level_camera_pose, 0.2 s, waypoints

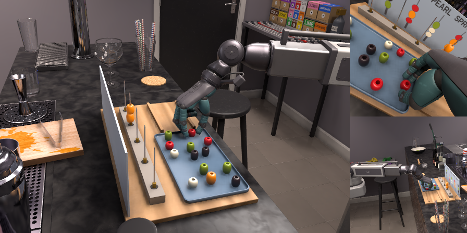R 62 437 746, 4 99 -14, -96 0 -29, 24, tips 15 29 122, 24 68 123, 6 67 123, -8 31 78, -18 32 71. Base. Camera 471, 2 47 88, 100 -4 0
R516609437504599486404500471024t500500500i500500500m500500500r500500500l500500500 B500500500

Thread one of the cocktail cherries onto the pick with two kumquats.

R516609437504599486404500471015t500505500i500497500m500494500l501500500
